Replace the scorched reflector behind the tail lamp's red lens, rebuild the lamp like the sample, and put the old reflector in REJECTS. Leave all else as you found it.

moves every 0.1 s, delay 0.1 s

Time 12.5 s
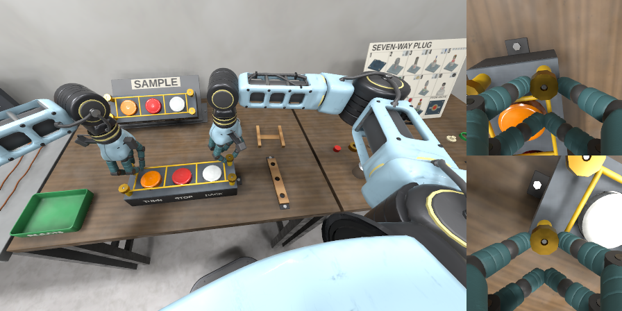C554 R488607334500600500420500440019t519483630i519518631m481506627r481494627e565553325 L421607323500600500493500600019t518517630i519482631m481494627r481506627e383544255

R495499486500418500500e495500501 L494499510500419500500
R498499485500418500500e495499501 L492499508500419500500
R501499485500418500500e500500500 L490500506500419500500
R503499487500427500500t500509497i500485495m500494498r500506498e500499500 L490499504500427500500t500491497i500516494m500506497r500494497
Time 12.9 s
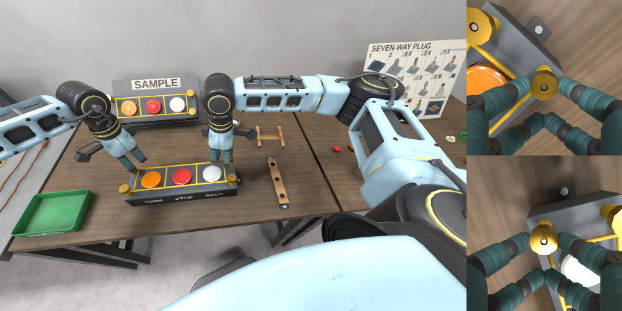C554 R486608329500600500508500400019t519482631i519518631m481506627r481494627e563554326 L418608326500600500412500547019t518517630i519482631m481494627r481506627e385543257

R502499494500468500500t500503499i500495498m500498499r500502499e501499500 L496499501500468500500t500497499i500505498m500502499r500498499
R500500501500516499500t500499500i500501500m500501500r500499500e497500501 L503500499500516500500t500501500i500499500m500499500r500501500
R500500507499554500500t500497500i500503500m500503500r500497500 L509500496500554500500t500503500i500497500m500497500r500503500
R501500510500572500500t500495500i500505500m500505500r500495500 L511500493501572500500t500505500i500495500m500495500r500505500
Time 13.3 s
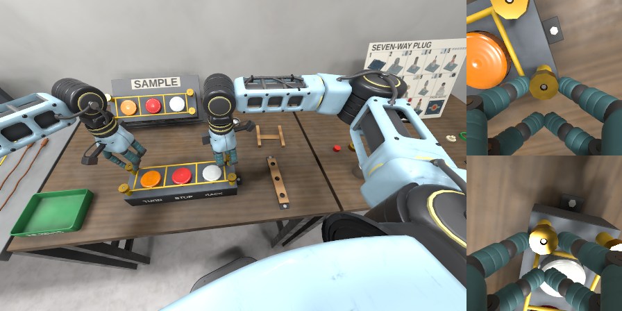C554 R486607329500600500516500401024t518480631i519520631m481508627r481492627e563553326 L418607327500600500408500540024t518520631i519480631m481493628r481508628e385543258

R503500511500579500500t500494500i500507500m500512502r500488502 L510499490501579500500t500507500i500494500m500487502r500512502
R505499511500580500500t500496500i500504500m500513503r500487503e503501499 L508499488501580500500t500505501i500496500m500487503r500513503
R507499509500581500500t500499500m500511503r500489503e504498499 L505499487501581500500t500501501i500499500m500488503r500511503
R509499508500581500500m500507502r500493502 L502500487500581500500t500499500r500507502
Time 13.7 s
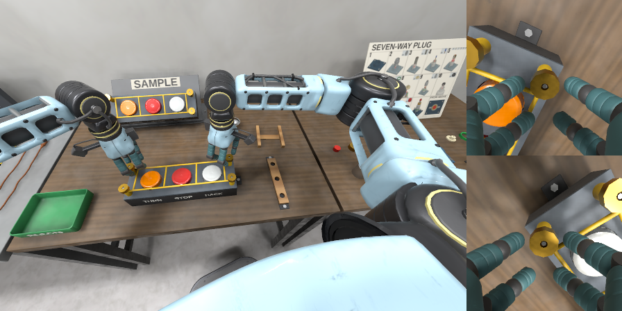C554 R488608333500600500434500425034t518475631i519525631m481520630r481480630e564554325 L420607323501600500472500596035t518526631i519475631m481480630r481520630e384544256

R511500505500581500500m500505501r500496501 L499500486500581501500m500496501r500504501
R513500503500581500500r500497501 L497499487501581501500e493501491
R513500500500581500500 L494499488501581500500r500502500e493501491
R513499497500581500500 L492500489500582500500m500499500e493500490
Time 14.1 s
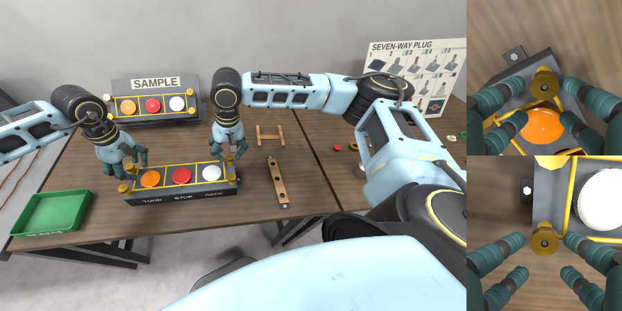C554 R491608334500600500400500504033t518475631i519525631m481524631r481476631e567554324 L420607320500600501557499582033t518524631i519475631m481477631r481523631e382544253

R512499494500582500500 L490500491500582500500e495501493
R511499492500582500500 L489500494500582500500
R509500490500582500500 L488499497501581500500
R506500488500581500500 L488500500501581500500
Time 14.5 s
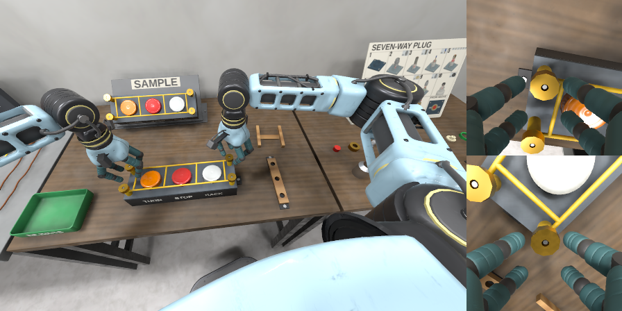C554 R495607332500600500441500581033t518475631i519525631m481524631r481476631e571554323 L416607318500600500600500505033t518524631i519475631m481476631r481524631e380545250

R504500487500581500500e502500499 L488499502501581500500
R501499487500581500500i500499500r500501500 L489499505501581501500i500502499
R498499487500581500500t500504499i500494498m500495499r500507498 L490499507501581501500t500496499i500507498m500506499r500494499e503500505
R496499487500581500500t500504500i500495500m500496500r500505500 L493500509500582501500t500496500i500505500m500505500r500496500
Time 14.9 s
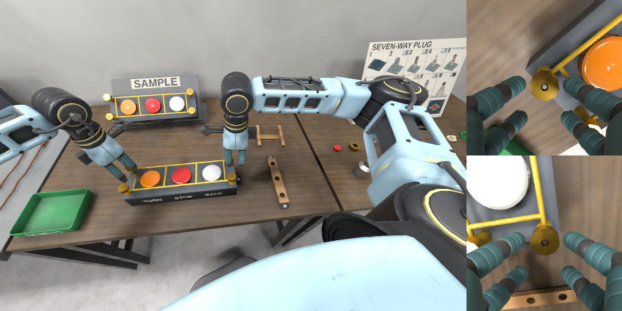C554 R495607329500600500527500596031t518476631i519524631m481524631r481477631e572554323 L413607319501600501567500426030t518523631i519477631m481477631r481524631e379546250

R493500488500582500500t500509500i500496500m500491500r500505500 L495500511500582501500t500496500i500504500r500496500
R492500490500578500500t500503501i500497501m500497501r500503501 L498500511500577500500t500496501i500503501m500504501r500496501
R494500493500557500500t500504500i500502500m500496500r500504500 L499499508501557500500t500496500i500504500m500504500r500496500
Rt500502499i500497499 L500499504t500501500i500500501m500505500r500495500
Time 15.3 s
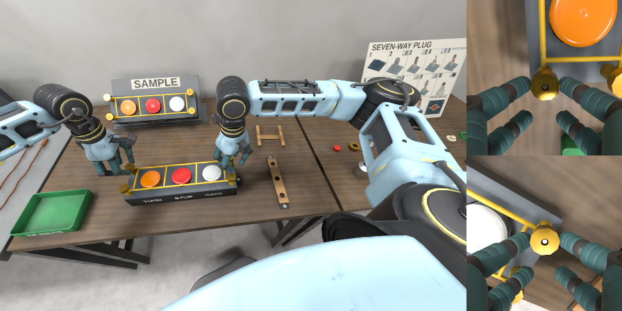C554 R493607326500600500589500545023t518481631i519521631m481518631r481483631e569556323 L411607323500600500490500400023t518520632i519481631m481482631r481518631e381546253

Rt500507498i500489497m500491497r500509497 Lt500497499i500505499m500504499r500496499
R500499500t500512496i500482494m500485494r500515494 Lt500492497i500513495m500510496r500490496
R500499500t500511496r500513494 Lt500490497i500516494m500511495r500489495
Rt500510496i500487495m500494497r500506497 Lt500494498i500509496m500504498r500496498
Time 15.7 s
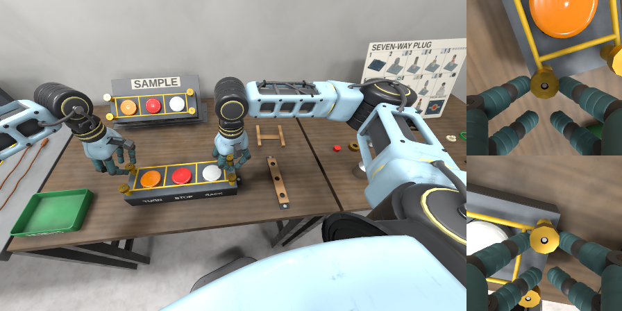C554 R493607325501600500594500535020t518482631i519518631m481507627r481494627e569556324 L411607323500600501478501402021t518519631i519482631m481491628r481510628e381546253

R501499501500496500500t501511496i500484494m500495498r500505498 L501499498500496500500i500509497
R504499503500475500500t501512495i500482493m500493497r500506497 L501499495500475500500
R507499505500451500500e507496498 L501499491499451500500
R508499508500433501500e506493498 L503499488499433500500
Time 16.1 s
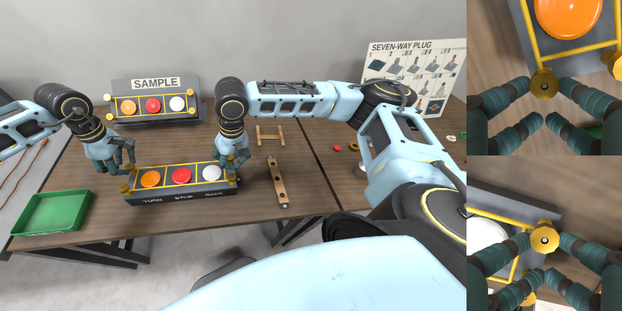C554 R493607325501600500588499547019t519483630i519518631m481506627r481494627e569556324 L411607323500600501492501400021t518519631i519481631m481491628r481509628e381547253

R507499510500423501500m500494497 L505499488499424500500t500493498i500511496m500501500r500499500e496495493
R505499512500419501500 L507499489500420499500t500492498i500514495m500503499r500497499
R502499513500418501500 L509499490500419499500t500491497i500516494m500505498r500495498
R499499513500418501500 L511499492500419499500t501490496i500517493m500506497r500494497
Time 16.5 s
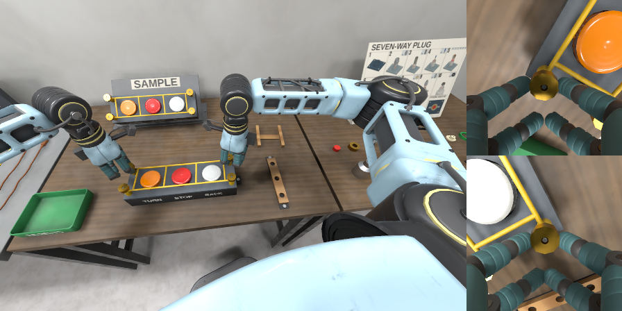C554 R496607329500600500516500599019t519483630i519519631m481506627r481494627e571554323 L413607319500600500575500434020t518518631i519481631m481493627r481508627e379545250

R496499512500418500500 L512499495500419499500t501489496i500519492m500507497r500493497
R493499510500417500500 L513499498500419500500t500488496i500520492m500507497r500493497
R490499509500417500500e490497504 L513499500499418500500e505498507
R488499506500417501500 L512499503500418499500e507495510
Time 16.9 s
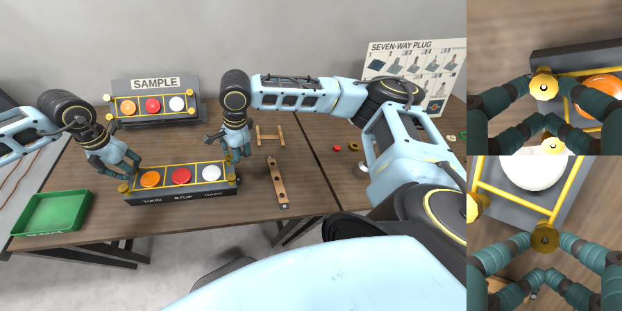C554 R495607333501600500433501574019t519483630i519519631m481506627r481494627e570555323 L417607318500600500598500518020t518517630i519482631m481494627r481506627e380545251

R487499503500417501500 L511499505500418499500
R486499500500417500500 L509499508500419499500
R486499497500417500500 L507499509500419500500
R487499493500417500500e488497504 L505499511500419500500
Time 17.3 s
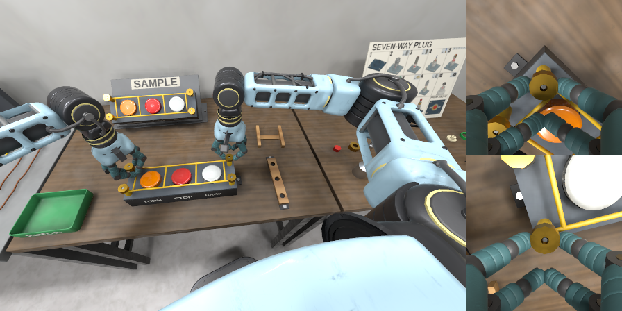C554 R491607335500600500400500493020t519483630i519519631m481506627r481494627e566554324 L420607320500600500547500588020t518517630i519481631m481494627r481506627e382544253

R488499491500418500500 L502499511500419500500
R490499488500418500500 L499499511500418500500
R493499486500418500500 L496499511500418500500
R496499485500417500500 L494499509500419500500
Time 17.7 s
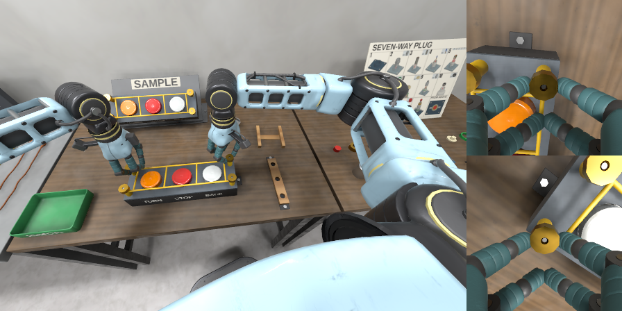C554 R487607332500600500443500418020t519483630i519518631m481506627r481494627e564554325 L420607324500600500460500592020t518517630i519481631m481494627r481506627e385544256

R498499484500417500500e496498501 L492499508500419500500
R502499484500417499500e498496501 L490499506500419500500
R504499486500426499500t500509497i500486495m500495498r500505498 L490499503500427500500t501492497i499515495m500505498r500495498e502496502
R504499493500467499500t500503499i500496498m500498499r500502499 L496499500500468500500t500497499i500505498m500502499r500498499
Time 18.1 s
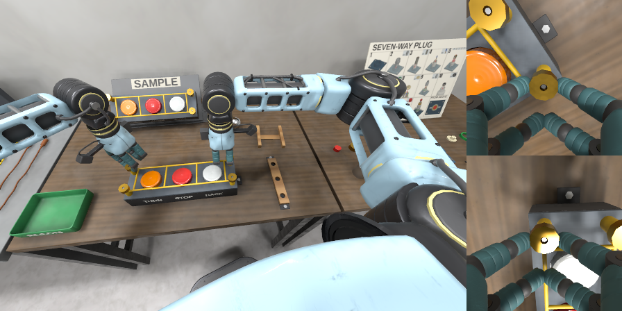C554 R486606328500600500528500404020t519482630i519518631m481506627r481494627e563552326 L418606327500600500404500528020t518517630i519481631m481494627r481506627e385543257

R502499502500515500500t500499500i500502500m500501500r500499500 L503499498500516500500t500501500i500499500m500499500r500501500
R501499508500553500500t500497500i500504500m500503500r500497500 L509499495500554500500t500503500i500497500m500497500r500503500
R502499511500571500500t500496500i500505500m500505500r500495500 L511499493501572500500t500505500i500495500m500495500r500505500
R503499511500578500500t500494500i500506500m500512502r500488502 L510500491501579500500t500507500i500494500m500488502r500512502
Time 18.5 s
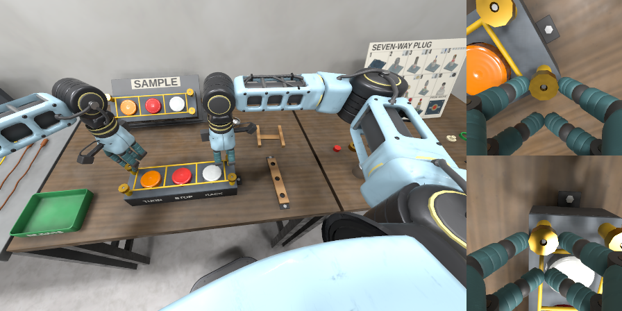C554 R486607330500600500495500400027t519479631i519521631m481509627r481491627e563553326 L419607326501600500419500558026t518521631i519478631m481491627r481509627e385543257

R505500511500580500500t500497500i500503500m500513503r500487503 L508500489501580500500t500507500i500497500m500487503r500513503
R507500509500581500500m500511503r500489503 L505500487501581500500t500502500m500488503r500511503
R509500508500582500500m500507502r500493502e507501498 L503499487501581501500r500507502e495500494
R511499505500582500500m500505501r500496501e509499498 L500499486501581501500m500495501r500504501e494499493
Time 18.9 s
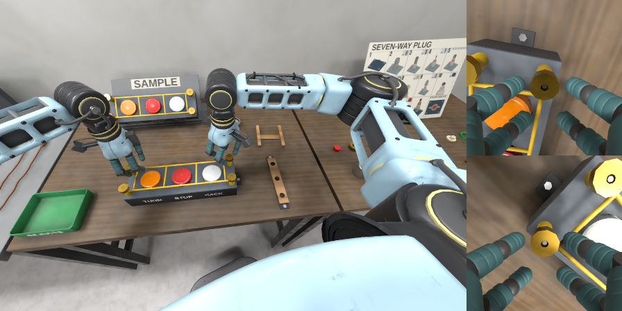C554 R488607333500600500419500441033t519475631i519525631m481521630r481479630e564554325 L421607322501600500494500600034t518526631i519475631m481478630r481522630e383544255

R512499503500582500500m500503501r500497501e510499497 L497499487500581501500e494500492
R513499500500581500500e511501497 L494500488500581500500e493500491
R513500497500581500500e511501496 L492500489500582500500e493502490
R512500494500581500500 L490500491500582500500
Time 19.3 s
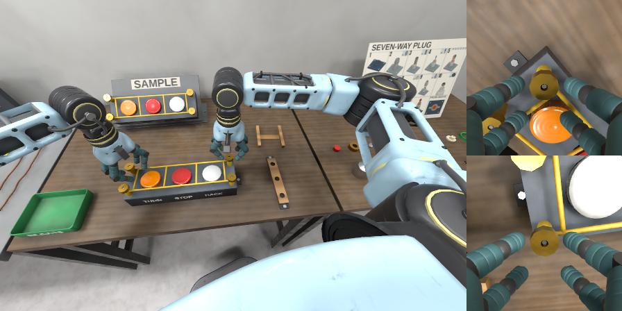C554 R492607334500600500404500527033t519476631i519525631m481524631r481476631e568554324 L419607319500600500574499567034t518525631i519475631m481476631r481524631e381544252

R511500492500581500500 L489499494501582500500
R509499490500581500500 L488499497501581500500
R507499488500581500500e505500498 L488500500501581500500
R504499487500582500500 L488500503500581501500e500502500
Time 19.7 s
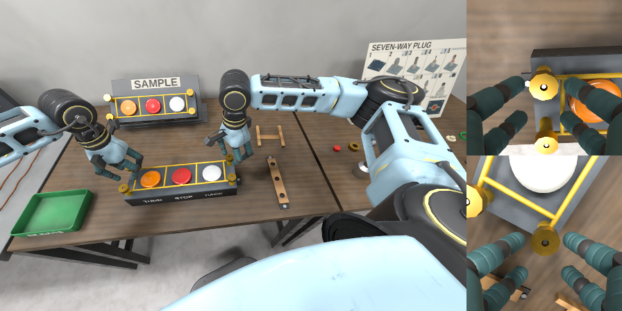C554 R495607332500600500460500592033t519476631i519525631m481524631r481476631e571554323 L415607318501600501599499483034t518525631i519475631m481476631r481524631e379545250

R501500486500582500500r500501500 L488500505500581501500t500497501i500503500m500502501r500498501e501499501
R498499486500582500500t500503499i500495499m500494498r500507498 L490499507501581501500t500497499i500506498m500505499r500495499
R496500487500581500500t500504501i500496501m500495500r500505500 L493499509501582500500t500496500i500505500m500504500r500496500
R493499489500581500500t500509500i500491500r500505500 L496499510501582500500t500495500i500505500m500505500r500495500
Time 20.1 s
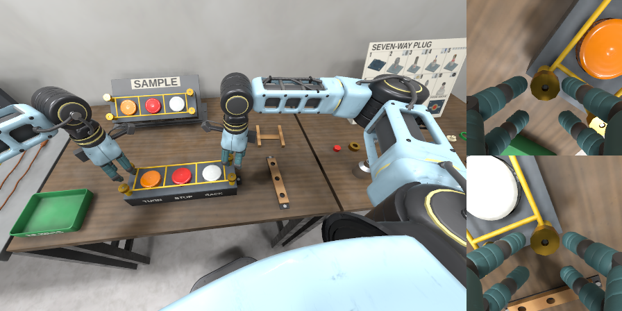C554 R495607328500600500548500588028t519478630i519522630m481521630r481480630e571554323 L412607320500600500548500413027t518522630i519479630m481479631r481520630e380545251

R492500490500577500500t500503501i500497501m500497501r500504501 L498499511500577500500t500497501
R493500493500557500500t500505500i500501500m500496500r500504500 L499500508500556501500t500501500i500504500m500504500r500496500
Rt500499500i500501500m500495500r500504500 L500500504500532500500t500499500i500501500m500502500r500499500
R499499498500514500500t500504499i500493498m500496499r500504499 L500499501501514500500t500494498i500507498m500506498r500494498
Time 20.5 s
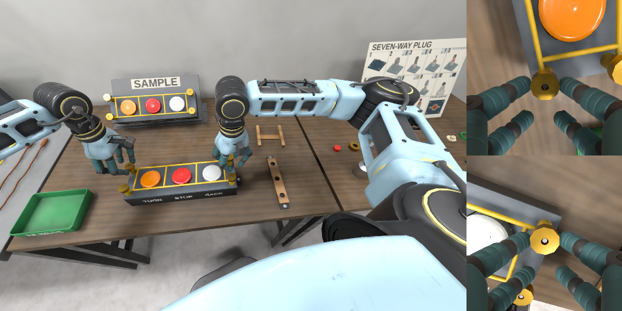C554 R493607325500600500592500538024t519481632i519521631m481517631r481484631e569556324 L411607323500600500482500402023t518521631i519481631m481483631r481517631e381546253

Rt500509497i500485496m500490496r500511496 Lt500489497i500515495m500513495r500487495
Rt500510496i500484495m500489495r500512495 L501499499t500487495i500520491m500517492r500483492
Rt500506498i500491497m500496498r500504498 Lm500513494r500487494
R501499500500496500500t500506498m500501500 L501499498500496500500t500487495i500521491m500508496r500492496
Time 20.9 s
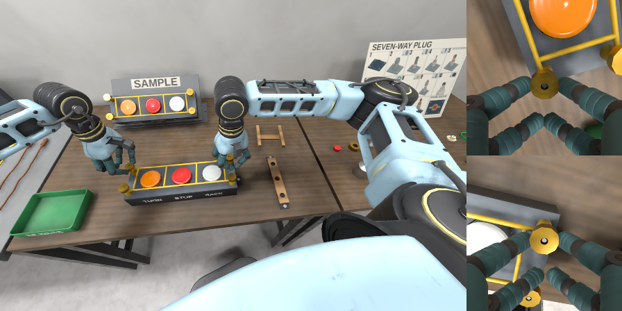C554 R493607325500600500594500534020t519482631i519518631m481508627r481494628e569556323 L412607323501600501478501402019t518518630i519483631m481494626r481506626e381546252

R504499502500475500500 L501499495500475500500i500520492m500507497r500493497
R507499504500451500500 L501499491499451500500
R509499507500432500500e507496498 L503499488499432500500e496496495
R508499509500423501500t500508497i500489496m500498499r500501499e505494498 L505499487499424500500
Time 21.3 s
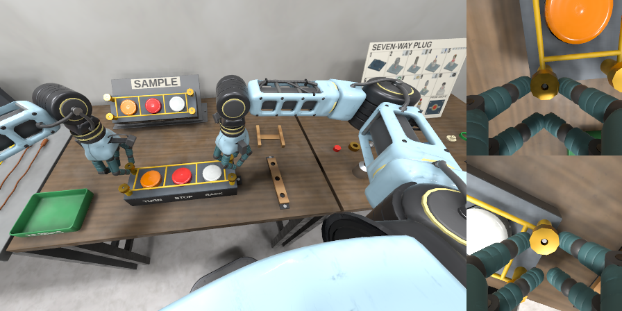C554 R494607326501600500579500561021t519482631i519519631m481510628r481492628e570556323 L411607322500600500509500400019t518518630i519483631m481494627r481506626e381546252

R506499511500420501500t500509497i500487496m500496499r500503499 L507499488500421500500
R503499512500419500500t500510496i500485494m500495498r500505498 L509499490500419500500
R500499512500419500500t500511496i500483494m500494498r500506498 L511499492500419499500
R497499511500419500500t500512496i500481493m500493497r500507497 L512499495500418499500e502497503
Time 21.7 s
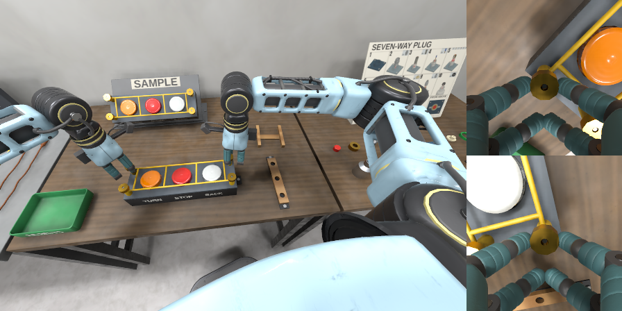C554 R496607330501600500492500600020t518482631i519518631m481507627r481494627e571554323 L414607318500600501588500452019t518518630i519482631m481494627r481506627e379545250

R494499510500418501500t500513495i500481492m500493497 L513499498500418499500e504496506
R492499509500418501500 L513499500499418499500
R490499507500418500500 L513499503499419499500
R488499504500419500500e486497505 L512499505500419500500
